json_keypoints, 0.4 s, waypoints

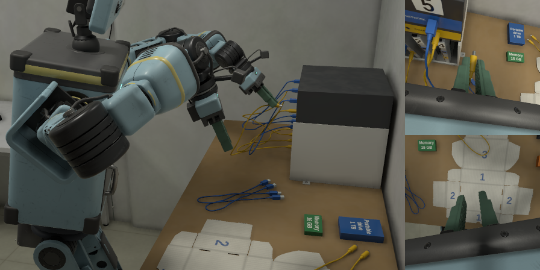R 375 -299 1217, 38 -1 -92, -1 -100 1, 22. L 575 184 1138, 67 -24 -71, -34 -94 0, 11. Base. Camera 279 -1239 1632, 4 92 -39, 100 -5 -2
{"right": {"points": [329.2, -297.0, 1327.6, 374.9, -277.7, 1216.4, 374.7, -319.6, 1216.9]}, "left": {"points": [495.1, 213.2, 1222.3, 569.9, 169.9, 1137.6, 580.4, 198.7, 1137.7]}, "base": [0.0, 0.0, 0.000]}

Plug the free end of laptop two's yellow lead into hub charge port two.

{"right": {"points": [329.2, -296.8, 1327.7, 374.9, -277.6, 1216.5, 374.7, -319.5, 1217.0]}, "left": {"points": [547.1, 360.5, 1245.2, 625.6, 326.7, 1160.4, 631.4, 346.3, 1160.4]}}
